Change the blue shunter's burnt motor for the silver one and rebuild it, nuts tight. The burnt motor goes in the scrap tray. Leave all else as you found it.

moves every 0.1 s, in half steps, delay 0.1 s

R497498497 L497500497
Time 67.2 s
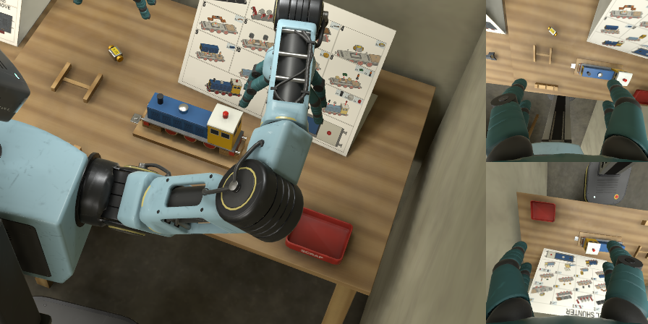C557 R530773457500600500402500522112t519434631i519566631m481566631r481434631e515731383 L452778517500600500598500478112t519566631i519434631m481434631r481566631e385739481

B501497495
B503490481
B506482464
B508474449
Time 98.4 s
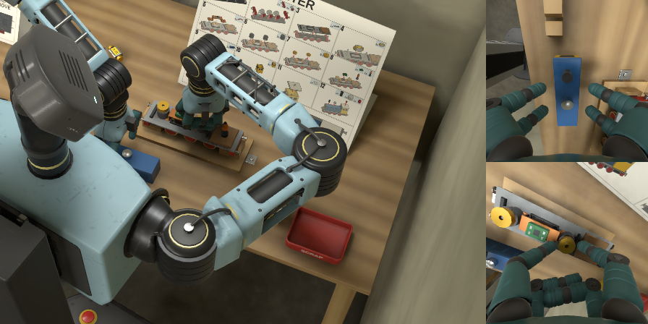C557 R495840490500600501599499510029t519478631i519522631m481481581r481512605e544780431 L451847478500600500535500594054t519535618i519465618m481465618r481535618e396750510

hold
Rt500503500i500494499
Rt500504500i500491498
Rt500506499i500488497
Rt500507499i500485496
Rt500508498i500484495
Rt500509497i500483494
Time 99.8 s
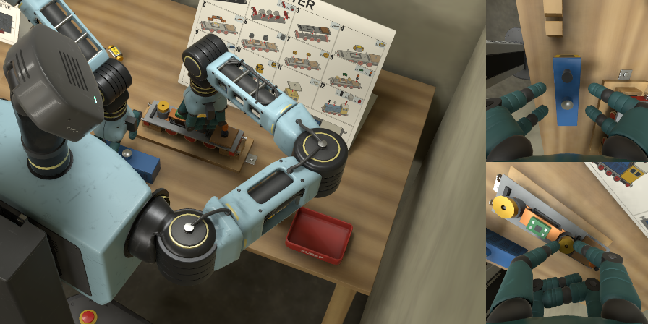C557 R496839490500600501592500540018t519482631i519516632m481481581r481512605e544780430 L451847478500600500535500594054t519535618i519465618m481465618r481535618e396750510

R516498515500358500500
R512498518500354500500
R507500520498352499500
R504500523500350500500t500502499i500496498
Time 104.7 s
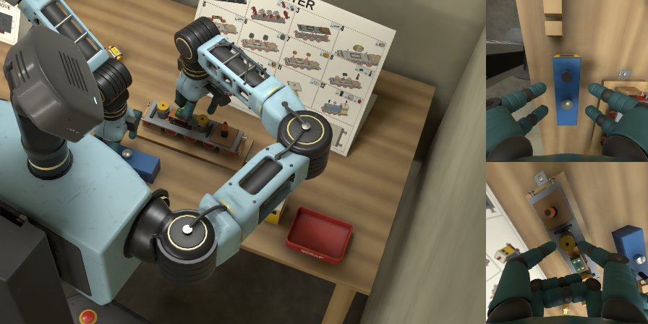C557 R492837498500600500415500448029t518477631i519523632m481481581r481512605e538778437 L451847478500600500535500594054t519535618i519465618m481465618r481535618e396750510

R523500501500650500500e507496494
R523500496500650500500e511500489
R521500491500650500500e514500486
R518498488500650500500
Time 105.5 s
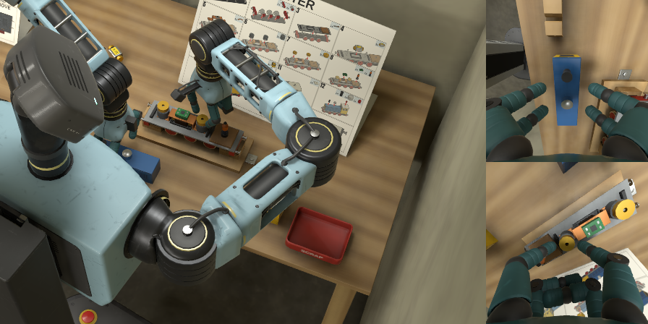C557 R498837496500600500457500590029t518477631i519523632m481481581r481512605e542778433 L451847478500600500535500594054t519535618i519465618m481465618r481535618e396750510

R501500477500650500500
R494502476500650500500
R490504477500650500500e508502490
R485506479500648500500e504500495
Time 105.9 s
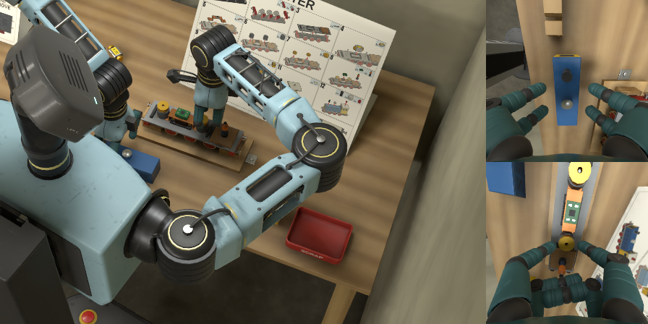C557 R499837493500600500538500592029t518477631i519523632m481481581r481512605e544778431 L451847478500600500535500594054t519535618i519465618m481465618r481535618e396750510

R484508481500646500500
R482508486500638500500
R483508489499622502500
R487506495499584502500
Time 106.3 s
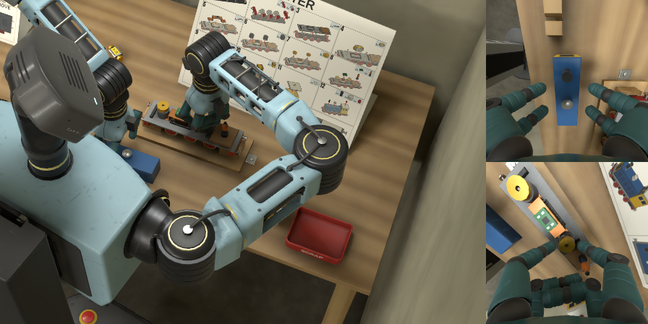C557 R496839490500600500593500537029t518477631i519523632m481481581r481512605e544779431 L451847478500600500535500594054t519535618i519465618m481465618r481535618e396750510

hold
R496500499500518500500
hold
hold
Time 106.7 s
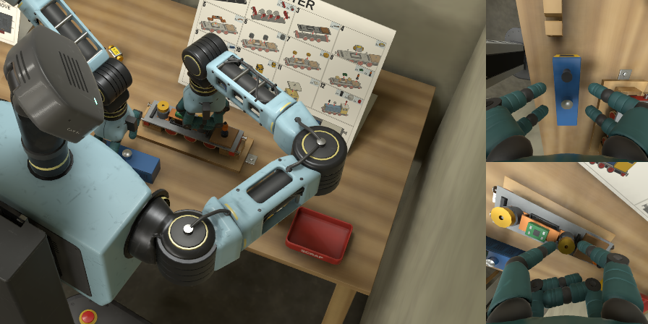C557 R495839490500600500600500510029t518477631i519523632m481481581r481512605e544780431 L451847478500600500535500594054t519535618i519465618m481465618r481535618e396750510

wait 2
Rt500506500i500491499
R499500497
hold
Rt501505500i500493500
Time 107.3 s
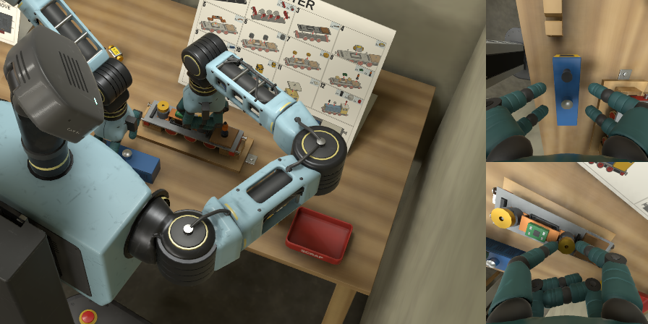C557 R495839490500600500600500510021t518481631i519519632m481481581r481512605e544780431 L451847478500600500535500594054t519535618i519465618m481465618r481535618e396750510

Rt501507499i500488498
Rt501509498i500487498
Rt500510497i500485496
Rt500511496i500483494
Rt499512496i500481493
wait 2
R505500498500464500500
R511500500500428500500e500496500
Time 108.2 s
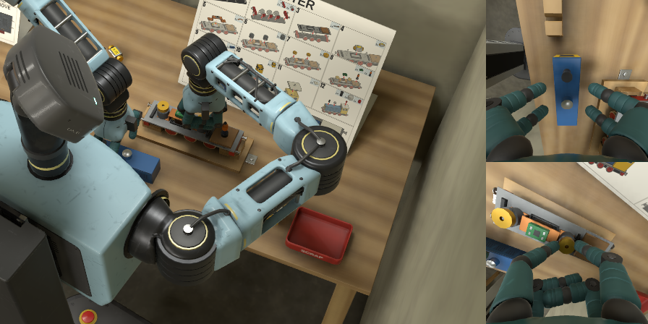C557 R495839490500600500599500514019t518482632i519518633m481481581r481512605e544779431 L451847478500600500535500594054t519535618i519465618m481465618r481535618e396750510

R516500504500392500500e500496500
R516500508500370500500e500494500
R516500513500358500500e500496500
R513500516500352500500e496498505
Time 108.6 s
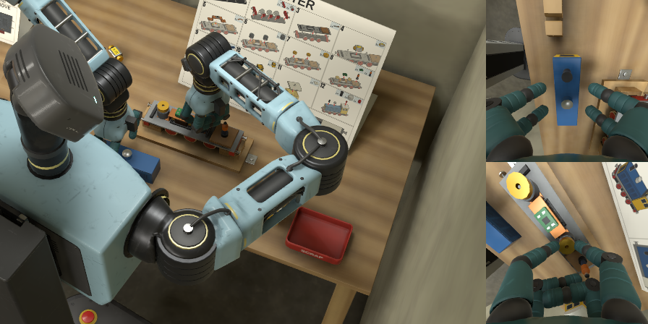C557 R497839491500600500577500564019t518482632i519518633m481481581r481512605e544779431 L451847478500600500535500594054t519535618i519465618m481465618r481535618e396749510

R511500517500350500500e491496512
R505500519500350500500
R501500520501350498500
R496500520501350498500
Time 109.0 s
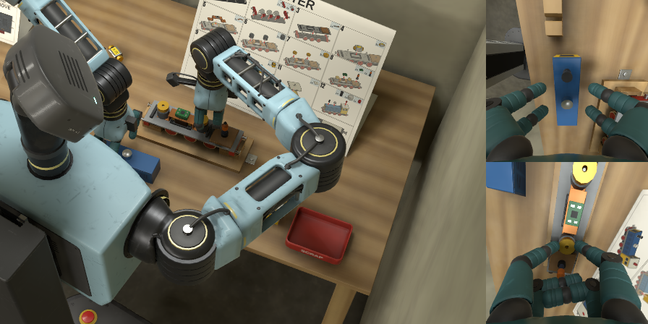C557 R499839495500600500494500600019t518482632i519517633m481481581r481512605e543778432 L451847478500600500535500594054t519535618i519465618m481465618r481535618e396750510

R492500520501350498500e485500516
R488500519500352500500e481500521
R483500515500352500500e485496516
R480500512500350500500e482496519
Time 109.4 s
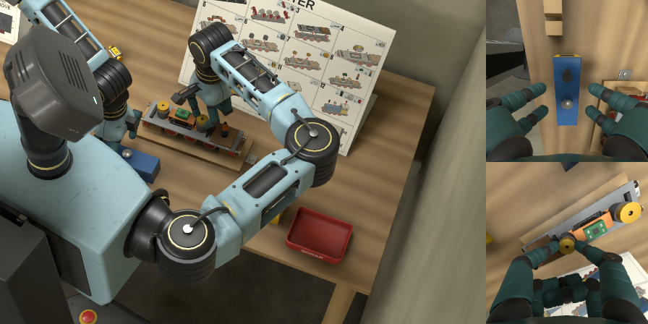C557 R497839498500600500422500562018t518483632i519517633m481481581r481512605e540778435 L451847478500600500535500594054t519535618i519465618m481465618r481535618e396750510

R478500506500350500500
R476500501501350498500
R475500497501350498500
R477500493500350500500e493498506
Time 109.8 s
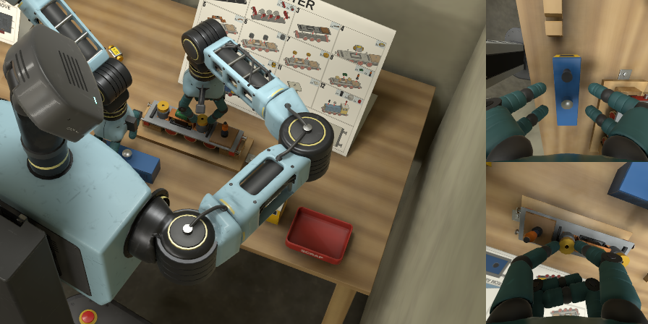C557 R494839499500600500401500483018t518483632i519517633m481481581r481512605e538778437 L451847478500600500535500594054t519535618i519465618m481465618r481535618e396749510

R479500488500352500500e497498503
R481500484500352500500e500496500
R485500479500350500500e503498497
R489500479500350500500e507496494
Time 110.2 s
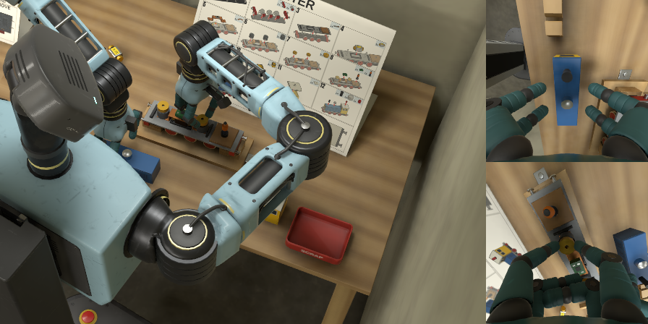C557 R491839497500600500446500416018t518483632i519517633m481481581r481512605e538777437 L451847478500600500535500594054t519535618i519465618m481465618r481535618e396749510

R494500476500350500500
R497500475500354500500
R502500477500362500500
R504500480500380500500
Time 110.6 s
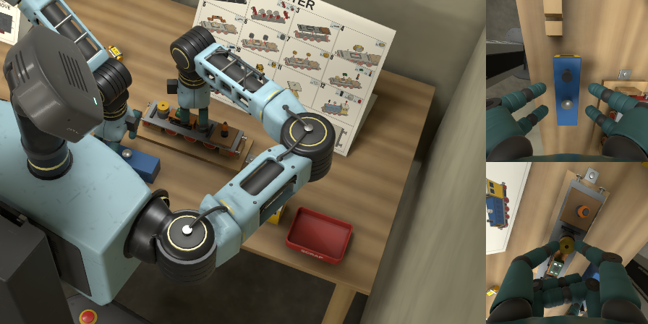C557 R490839493500600500525500403018t518483632i519517633m481481581r481512605e540777435 L451847478500600500535500594054t519535618i519465618m481465618r481535618e396750510

R503500486500416500500
hold
R500500496
hold
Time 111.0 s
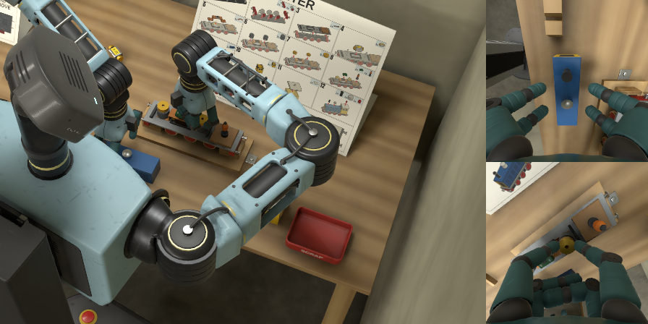C557 R491839492500600500557500418018t518483632i519517633m481481581r481512605e541778434 L451847478500600500535500594054t519535618i519465618m481465618r481535618e396750510

R499500497
hold
Rt500490500i500508500
Rt500485499i500512500
Rt500481498
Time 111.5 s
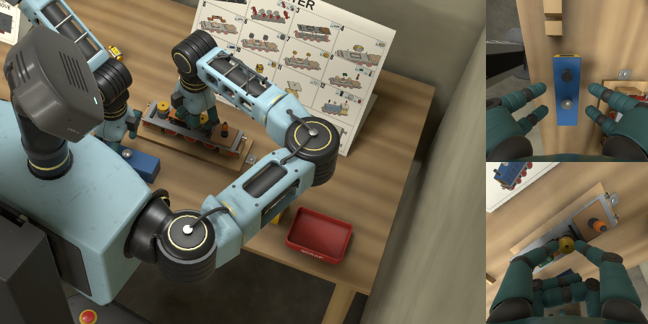C557 R491839491500600500558500419029t518476631i519521633m481481581r481512605e541778434 L451847478500600500535500594054t519535618i519465618m481465618r481535618e396750510

Rt500495499i500506499
Rt500506501i500498499
Rt500510501i500496499
Rt500507500i500496499
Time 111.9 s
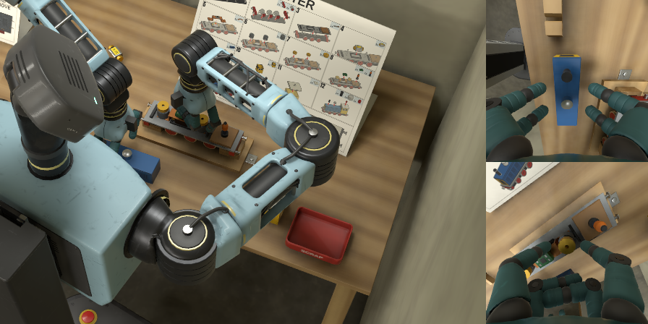C557 R491839492500600500558500419038t518472631i519526632m481481581r481512605e541778434 L451847478500600500535500594054t519535618i519465618m481465618r481535618e396750510

Ri500497499
Rt500502500
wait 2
R497496503500534500500e496492505
R494494509500572500500
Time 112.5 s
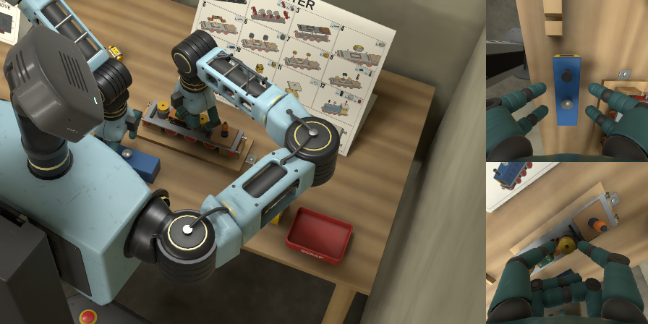C557 R491839492500600500558500419029t518477631i519523631m481481581r481512605e541778434 L451847478500600500535500594054t519535618i519465618m481465618r481535618e396750510

R494490515500608500500
R495490519500630500500
R500490522500642500500e486500514
R503490520500646500500e489496511
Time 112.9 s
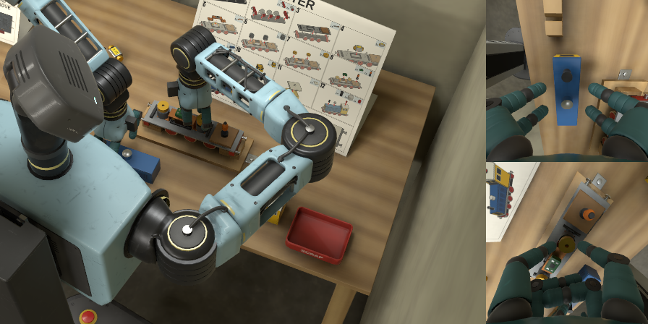C557 R490838494500600500502500400029t518477631i519523631m481481581r481512605e539777436 L451847478500600500535500594054t519535618i519465618m481465618r481535618e396750510

R508494518500648500500e493494506
R513496516500648500500
R516498513500648500500
R520498510500650500500
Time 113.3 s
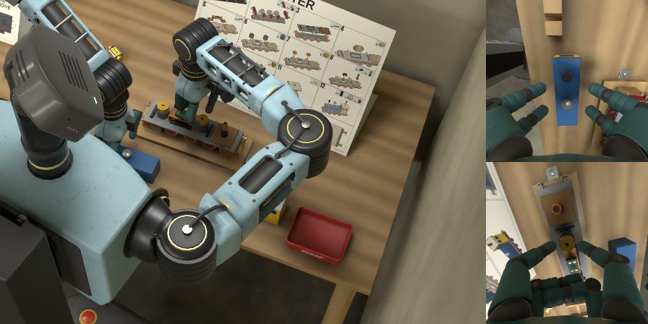C557 R491837498500600499428500431029t518477631i519523631m481481581r481512605e538777437 L451847478500600500535500594054t519535618i519465618m481465618r481535618e396750510

R521500506501650498500e503500497
R521498502501650498500e507496492
R521498495501648498500e511494489
R521498491502648501500
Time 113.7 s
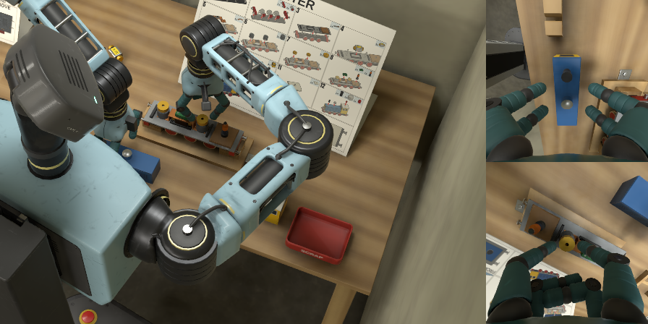C557 R495837499500600500400500507029t518477631i519523631m481481581r481512605e539776436 L451847478500600500535500594054t519535618i519465618m481465618r481535618e396749510

R520500486500650500500
R517500483500650500500
R514500480500650500500e514498486
R509498478500648500500
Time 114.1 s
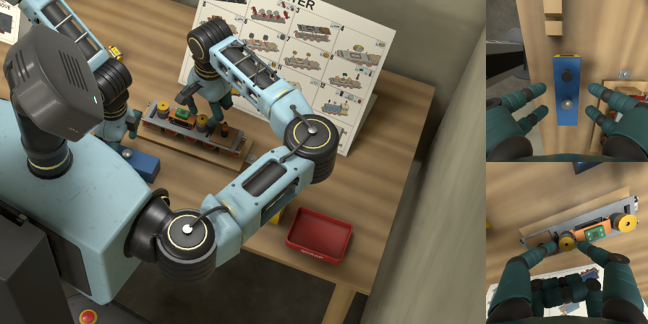C557 R498837497500600500439500579029t518477631i519523631m481481581r481512605e542777434 L451847478500600500535500594054t519535618i519465618m481465618r481535618e396749510

R505498476500648500500
R501500475500648500500
R495502474500650500500e511498489
R492504477500650500500
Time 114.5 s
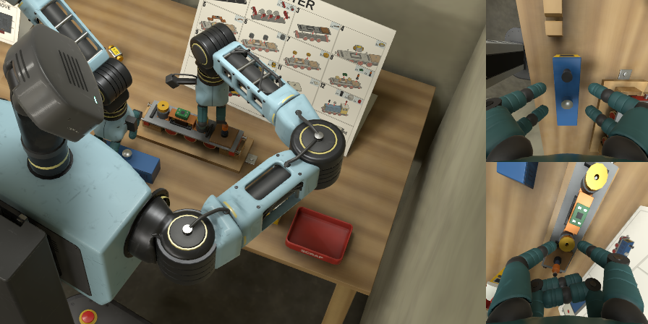C557 R499837493500600500517500599029t518477631i519523631m481481581r481512605e544777431 L451847478500600500535500594054t519535618i519465618m481465618r481535618e396749510

R486506480500650500500
R483508483500648500500
R482508486500638500500
R483508489500620500500e496504505
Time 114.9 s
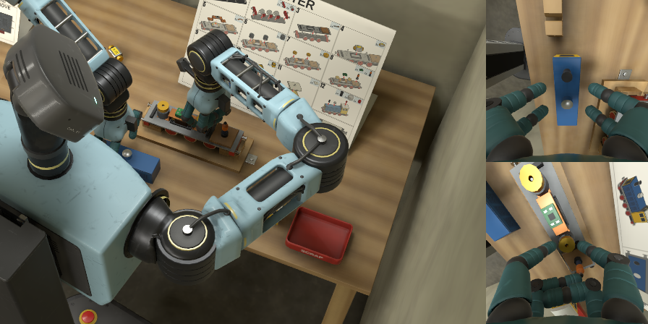C557 R497838491500600500585500553029t518477631i519523631m481481581r481512605e544778431 L451847478500600500535500594054t519535618i519465618m481465618r481535618e396750510

R486506492500584500500
hold
hold
hold
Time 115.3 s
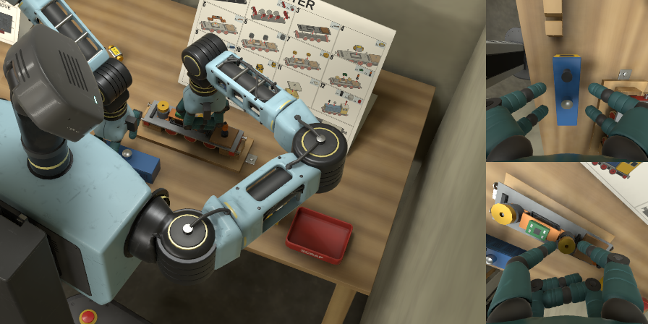C557 R495840490500600500599500512029t518477631i519523631m481481581r481512605e544778431 L451847478500600500535500594054t519535618i519465618m481465618r481535618e396749510

hold
hold
Rt500506500i500491500
hold
hold
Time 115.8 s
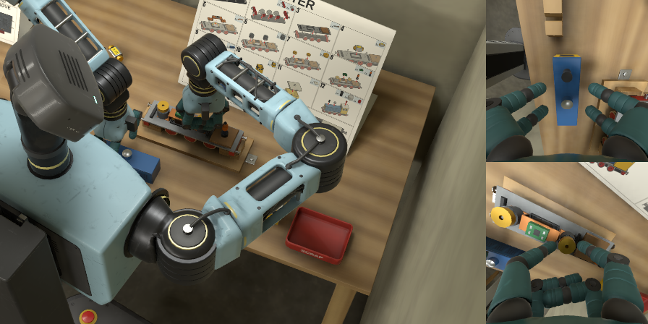C557 R495840490500600500599500510023t518480631i519519631m481481581r481512605e544778431 L451847478500600500535500594054t519535618i519465618m481465618r481535618e396749510

Ri500493499
Rt500504499i500490498
Rt500505499i500486497
Rt500507498i500485495
Rt500508497i500483494
Rt500509497i500482493
Rt501510496
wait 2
R504498501500466500500
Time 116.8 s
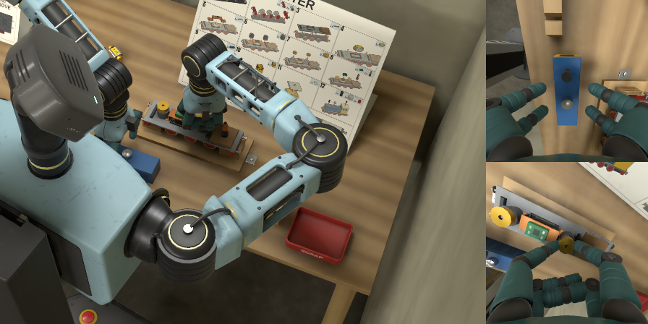C557 R495840489500600500599500510018t519482631i519516632m481481581r481512605e544778431 L451847478500600500535500594054t519535618i519465618m481465618r481535618e396749510

R509498504500428500500
R514498508500392500500 L498500499
R515498510500370500500e499494502
R514498514500358500500
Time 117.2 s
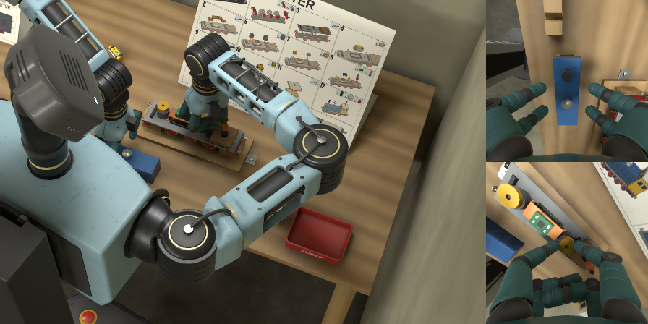C557 R497839490500600500583500556018t519482631i519516632m481481581r481512605e544778431 L451847478500600500535500594054t519535618i519465618m481465618r481535618e396749510

R512498518500352500500
R507498520500350500500
R502498522500348500500e488498515
R498498523500348500500e485500518
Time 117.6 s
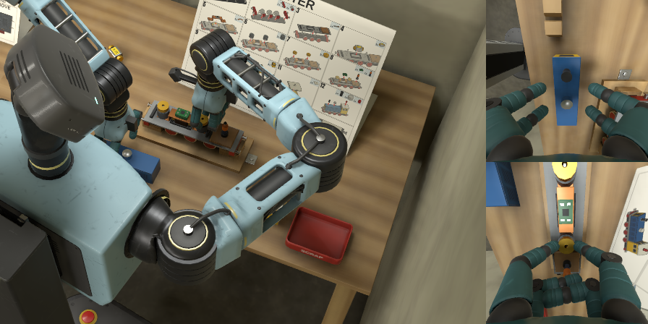C557 R499839493500600500526500597018t519482631i519516632m481481581r481512605e544777431 L451847479500600500535500594054t519535618i519465618m481465618r481535618e396750510

R493498523500348500500e485498518
R488498521500350500500e485498516
R483498517500350500500e482502519
R480498514500350500500e482502519
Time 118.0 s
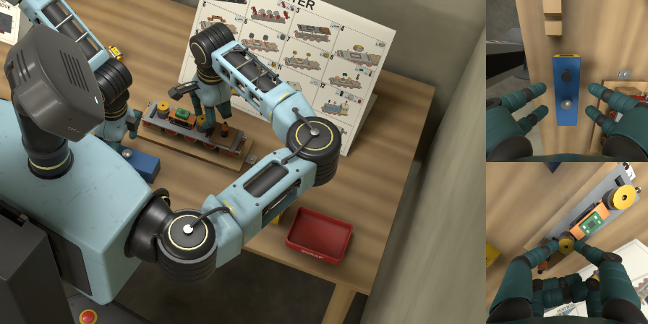C557 R498839497500600500445500584018t519482631i519516632m481481581r481512605e541777434 L451847479500600500535500594054t519535618i519465618m481465618r481535618e396750510

R477498508500350500500e486500514
R477498504500350500500e486500514
R476498501500350500500e486500514
R476498495500348500500e489498511
